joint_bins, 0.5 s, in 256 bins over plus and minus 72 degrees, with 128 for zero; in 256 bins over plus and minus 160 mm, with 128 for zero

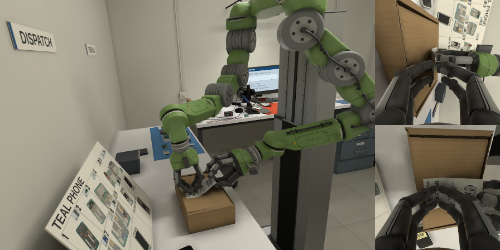R joints -43 28 29 36 143 124 0, 443 175 886, -15 0 -99, -99 0 15, 2, tips 19 -8 146, 18 10 147, -18 10 147, -18 -10 146. L joints -25 -46 -4 125 98 28 75, 367 174 910, 94 0 -34, 34 0 94, 17, tips 18 16 147, 18 -16 147, -18 -19 148, -18 16 147. Torso joints 776. Base. Camera 572 847 1320, -18 -94 -29, -97 22 -8

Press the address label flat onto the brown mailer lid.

128 128 128 128 128 128 128 24 128 127 128 128 128 128 128 128 128 128 128 128 124 127 127 128 124 132 131 33 128 128 128 128 128 128 128 130 127 128 128 128 128 128 128 128
